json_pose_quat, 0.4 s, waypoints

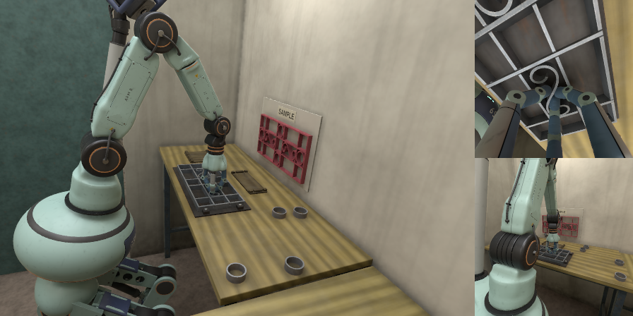R 314 111 26, -1 -2 -100, 74 -67 1, 5, tips 0 -13 147, 7 5 146, -8 6 146. Base. Camera 209 -833 507, 18 92 -34, 98 -17 8
{"arm": {"position": [0.314, 0.111, 0.026], "rotation": [0.008, 0.914, 0.405, -0.007], "gripper": 0.005, "thumb": [0.000, -0.013, 0.147], "index": [0.007, 0.005, 0.146], "middle": [-0.008, 0.006, 0.146]}, "base": [0.000, 0.000, 0.000]}

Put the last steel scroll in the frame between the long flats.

{"arm": {"position": [0.321, 0.093, 0.056], "rotation": [0.009, 0.914, 0.404, 0.008], "gripper": 0.069, "thumb": [0.000, -0.040, 0.146], "index": [0.038, 0.022, 0.146], "middle": [-0.038, 0.022, 0.146]}}
